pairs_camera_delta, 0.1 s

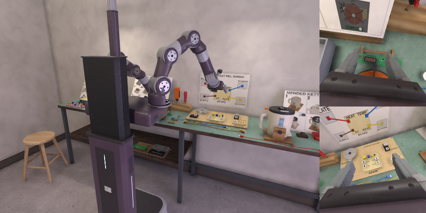R 422 -117 1334, 48 29 83, 83 16 -53, 94. L 7 -6 1705, 32 52 79, 88 15 -46, 66. Base. Camera 575, -1 -96 -29

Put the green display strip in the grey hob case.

R: position x=+0 y=+0 z=+0 rotation rx=+0.0 ry=+0.0 rz=+0.1 | L: position x=+1 y=+0 z=+7 rotation rx=+0.8 ry=+0.6 rz=+0.0 | base forward=+0 left=+0 turn_left=+0.0
